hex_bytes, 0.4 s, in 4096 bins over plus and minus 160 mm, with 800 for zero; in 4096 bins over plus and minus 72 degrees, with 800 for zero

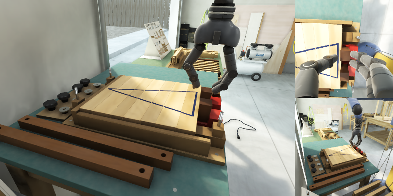R 179 198 471, -2 100 1, 94 2 -34, 34, tips 0 -29 176, 15 28 178, -15 28 178. Base. Camera 310, 0 46 89, 100 -1 0

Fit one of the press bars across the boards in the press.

5E65EB71E7E07F9968C108007EE80180081380180081E802800800800
